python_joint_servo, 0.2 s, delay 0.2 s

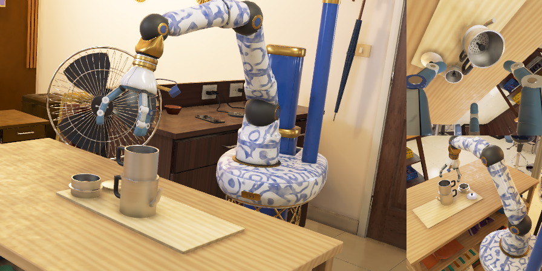R joints 7 27 -20 79 13 60 -18, 596 -200 211, 27 -9 -96, 94 -18 28, 117, tips 0 -65 147, 59 34 147, -58 34 147. Torso joints 503. Base. Camera 1831 441 512, -92 -33 -22, -35 93 10
arm.servo_j([0.119, 0.473, -0.358, 1.377, 0.220, 1.043, -0.306])
arm.gripper.move(0.117)
arm.move_thumb(0.000, -0.065, 0.147)
arm.move_index(0.059, 0.034, 0.147)
arm.move_middle(-0.058, 0.034, 0.147)
torso.move(0.503)
base.move(0.000, 0.000, 0.000)

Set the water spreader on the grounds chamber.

arm.servo_j([0.327, 0.651, -0.324, 1.206, 0.264, 1.126, -0.551])
arm.gripper.move(0.105)
arm.move_thumb(0.000, -0.060, 0.147)
arm.move_index(0.054, 0.031, 0.147)
arm.move_middle(-0.052, 0.030, 0.147)
